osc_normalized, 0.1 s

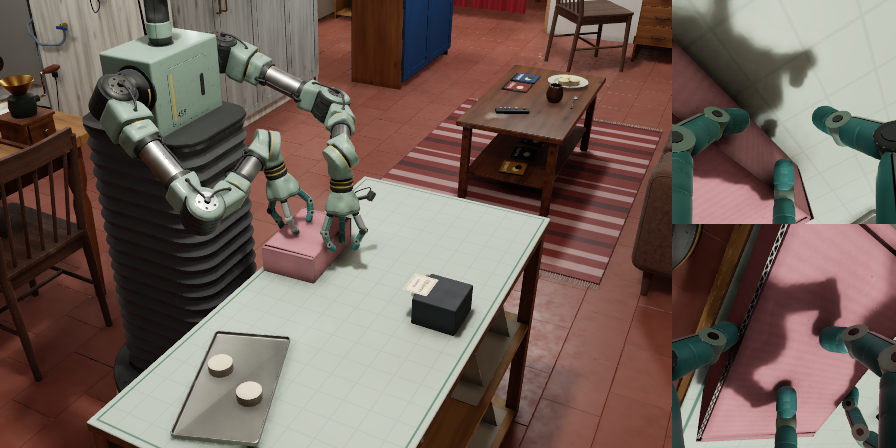R 416 4 89, 29 6 -95, 96 -3 29, 65, tips 0 -47 146, 34 19 146, -30 20 146. L 564 4 70, 10 -13 -99, 99 0 11, 53, tips 0 33 146, 29 -22 147, -29 -17 147. Base. Camera 1350 -1463 1097, -42 76 -50, 88 48 -1

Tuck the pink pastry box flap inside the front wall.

[0.000, 0.000, 0.000, 0.000, 0.000, 0.000, 0.10, 0.000, 0.000, 0.000, 0.000, 0.000, 0.000, 0.000, 0.000, 0.000, 0.000, -0.001, 0.009, 0.000, 0.000, 0.000, 0.25, 0.000, 0.000, 0.000, -0.006, 0.004, 0.001, 0.000, 0.000, 0.000, 0.000, 0.000, 0.000]
